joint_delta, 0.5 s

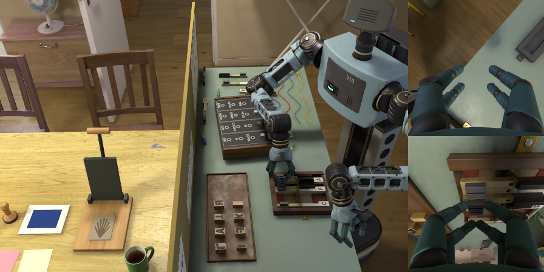R joints 51 16 -68 102 51 -80 -76, 429 83 67, 17 39 -91, -88 48 5, 26, tips 19 -21 131, 19 22 131, -19 7 126, -19 -7 127. L joints 81 74 -86 108 70 -104 -135, 421 428 131, -10 39 -92, 98 20 -2, 42, tips 19 29 130, 19 -29 131, -19 -29 131, -19 29 131. Torso joints 679. Base. Camera 1141 909 1264, -32 -67 -67, -88 47 -4

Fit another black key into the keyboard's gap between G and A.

R493503486504476511505485t500510497i500484495m500499499r500502499 L500500500500500500500501t500500500i500500500m500500500r500500500 B500500500
